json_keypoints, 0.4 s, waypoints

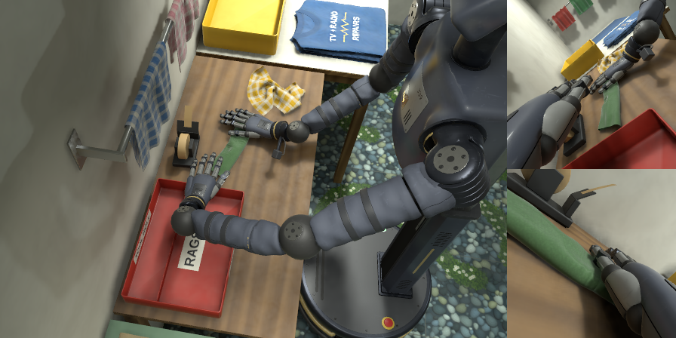R 521 -238 738, 43 -15 -89, 84 -29 46, 30, tips 56 103 76, 27 143 97, 4 153 102, -17 145 98, -40 123 85. L 583 71 883, -3 -37 -93, 8 92 -37, 30, tips 56 -104 74, 27 -144 97, 4 -153 102, -17 -144 98, -40 -123 85. Base. Camera 427 765 2099, 3 -54 -84, -99 -10 3
{"right": {"points": [468.9, -220.3, 845.0, 500.0, -230.5, 726.8, 542.2, -245.0, 749.9], "thumb": [56.0, 103.0, 75.5], "index": [26.8, 143.1, 96.8], "middle": [4.4, 153.5, 101.8], "ring": [-17.5, 144.8, 97.6], "little": [-39.8, 122.9, 85.1]}, "left": {"points": [585.8, 115.4, 993.9, 584.9, 93.8, 873.3, 580.7, 48.0, 891.8], "thumb": [55.8, -103.9, 74.3], "index": [27.1, -143.7, 97.0], "middle": [4.3, -153.5, 101.8], "ring": [-17.4, -144.3, 97.7], "little": [-39.7, -122.8, 84.9]}, "base": [0.0, 0.0, 0.000]}

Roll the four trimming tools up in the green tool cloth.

{"right": {"points": [480.5, -223.8, 841.7, 509.7, -233.1, 722.8, 553.3, -248.3, 745.9], "thumb": [56.0, 103.0, 74.6], "index": [27.0, 143.1, 96.6], "middle": [4.3, 153.0, 102.1], "ring": [-17.3, 144.7, 97.5], "little": [-39.8, 122.8, 85.2]}, "left": {"points": [586.2, 115.4, 992.5, 585.3, 93.5, 872.0, 581.5, 48.0, 890.3], "thumb": [56.7, -103.6, 74.5], "index": [26.7, -143.4, 97.2], "middle": [4.3, -153.0, 102.0], "ring": [-17.3, -144.2, 97.8], "little": [-39.4, -122.7, 85.0]}}
